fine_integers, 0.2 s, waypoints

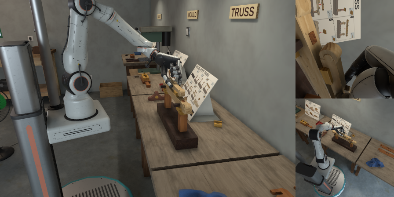R 553 -113 255, -19 -73 -65, 97 -26 1, 9, tips 21 44 176, 22 85 178, 9 63 89, -14 60 79, -31 59 72. Base. Camera -18 -1046 592, 37 86 -36, 91 -41 -2
55335,-11330,25463,19640,14990,-8929,890,2115,4429,17650,2200,8549,17827,928,6348,8884,-1403,6032,7934,-3084,5920,7204,0,0,0

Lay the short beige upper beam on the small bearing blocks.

55258,-11441,25396,19659,15036,-8900,0,2336,6502,17049,2499,6575,17218,918,6347,8871,-1425,6071,7896,-3023,5915,7201,-1,25,1
